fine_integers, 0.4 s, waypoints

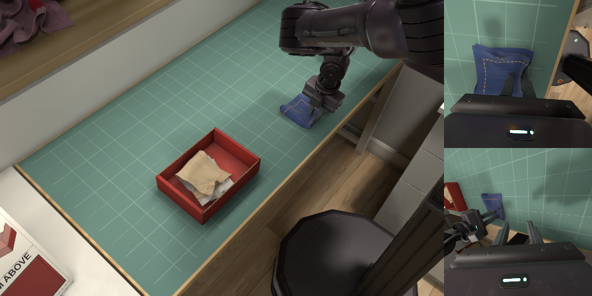R 366 -290 122, 0 53 -84, 0 -84 -53, 39. L 331 -82 13, 7 0 -100, -100 0 -7, 18. Base. Camera -25 783 979, 39 -47 -79, -74 -67 3
36585,-29015,12200,-25773,-36,-37,3858,33073,-8229,1336,-21869,21827,-809,1751,0,0,0

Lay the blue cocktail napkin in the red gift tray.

36633,-29006,12179,-25781,-35,-24,3858,33967,-8135,972,-21768,21754,-930,636,5,-8,1
